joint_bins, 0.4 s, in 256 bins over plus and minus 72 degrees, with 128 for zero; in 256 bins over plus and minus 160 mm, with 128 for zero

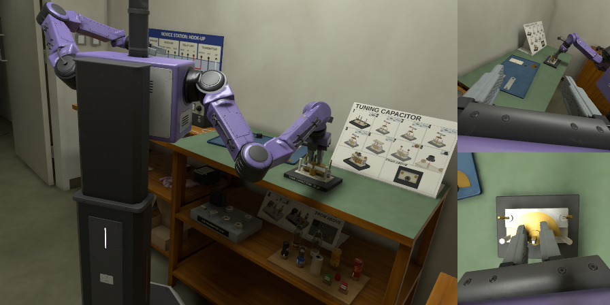R joints -47 32 -110 121 31 105 -40, 260 -615 88, 40 -14 -91, -32 -95 1, 23. L joints 144 42 28 89 56 -82 102, 531 133 394, -3 -98 -19, -100 3 0, 94. Torso joints 756. Base. Camera -1029 -519 511, 93 17 -32, 21 -97 9

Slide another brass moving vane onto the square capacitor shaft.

129 126 126 127 127 126 128 102 128 128 128 128 128 128 128 255 128 128 128 128
